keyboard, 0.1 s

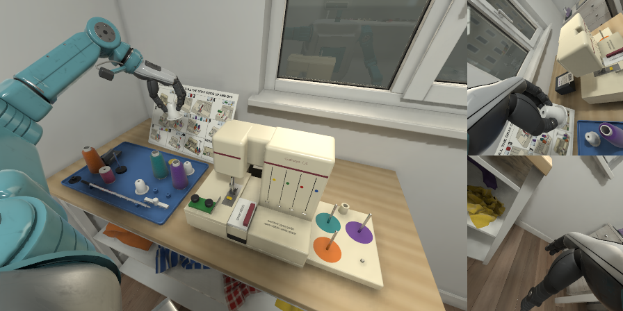R 441 663 -141, 0 100 0, 68 0 74, 96, tips 15 -12 123, 21 106 124, 4 106 125. L -188 242 569, 8 99 13, -96 11 -26, 22, tips 15 -27 124, 24 -64 125, 6 -65 126. Base. Head 43 37. Camera 1341, 0 60 80, 100 0 0

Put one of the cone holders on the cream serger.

L> d20 r7 s9 j1 x14
